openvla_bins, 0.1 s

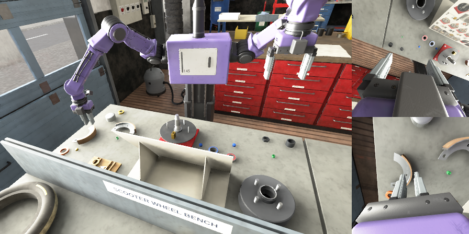R -472 26 1001, 7 80 59, 100 -6 -3, 24. L 347 -136 585, 6 81 59, -99 -4 16, 94. Base. Camera 672, -7 -81 -59

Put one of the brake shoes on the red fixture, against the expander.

128 128 128 128 128 128 64 128 128 128 128 128 128 255 128 128 128
